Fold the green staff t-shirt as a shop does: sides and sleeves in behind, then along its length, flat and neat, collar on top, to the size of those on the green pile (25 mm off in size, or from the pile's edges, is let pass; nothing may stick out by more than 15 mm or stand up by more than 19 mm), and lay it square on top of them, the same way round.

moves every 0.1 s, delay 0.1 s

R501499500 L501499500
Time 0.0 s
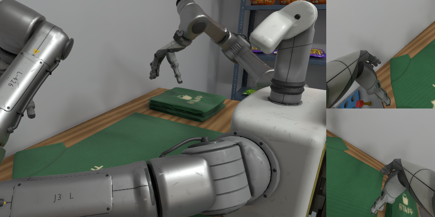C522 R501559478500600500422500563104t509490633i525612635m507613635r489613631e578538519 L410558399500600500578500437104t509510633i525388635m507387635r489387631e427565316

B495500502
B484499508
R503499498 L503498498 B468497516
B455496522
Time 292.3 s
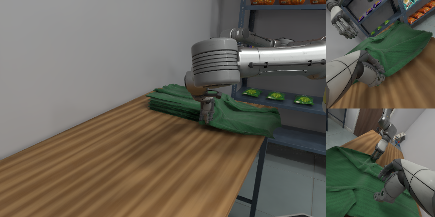C522 R569581557497600497439496421047t513519634i525582636m506582635r489583631e666549601 L545609492501600503456504411000t518452632i526438635m506439634r489444631e529528387

R507498526500499499500t500498500i500502500m500503500r500502500 L503484496t501488495e501489498
R507499526m500501500 L503484496500500499500t501488495
R507500526501499500500t500497500i500502500m500502500r500502500 L503484495501500499500t501488495
R507500527t500499500m500501500 L503483494t501488495
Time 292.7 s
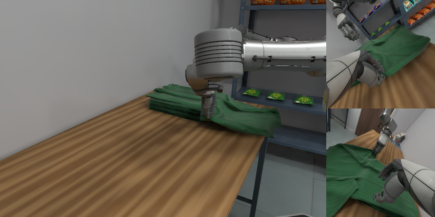C522 R572581568498600497440496420051t513517634i525584636m506585635r489585632e670547602 L546602491502600504456504410000t518452632i526438635m506439634r489444631e530523385

R508500527t500498500i500502500m500502500r500502500 L503481494501500500500t501488495
R509501526 L503481494501500499500t501488495
R508501524t500498500i500502500m500502500r500502500 L504482495501500499500t501488495
R507502521 L503485496t501488495
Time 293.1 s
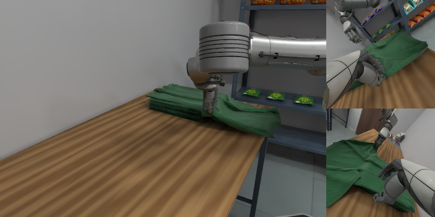C522 R575581579497600497440496420055t513515634i525586636m506587635r489587631e674547603 L547595488503600505456506411000t518452632i526438635m506439634r489444631e532520381

R505501515 L503489496t501488495
R504500510 L502492497501500499500t501488495
Lt501488495
R501499500500499500500 L501498499500500500500t501488495
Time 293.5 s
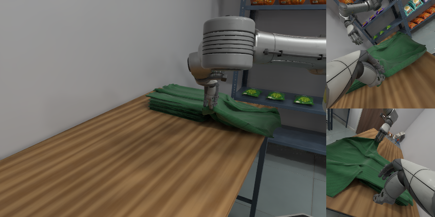C522 R577582585497600497440496420057t513515634i525587636m506588635r489588631e676546603 L548591487503600507456508411000t518452632i526438635m506439634r489444631e533517379

Lt501488495
Lt501488495
Lt501488495
Lt501488495 B499500500
Lt501488495 B489500500
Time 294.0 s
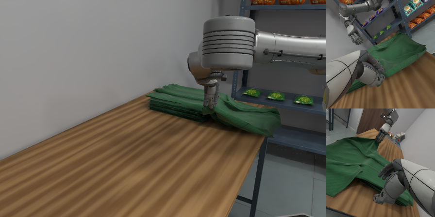C522 R577582585498600497441496419057t513515634i525587636m506588635r489588631e676546603 L548591487503600506456507411000t518452632i526438635m506439634r489444631e533517378

Lt501488495 B473500500
Lt501488495 B457500500
Lt501488495 B449500500
R504497498 Lt501488495 B448500500
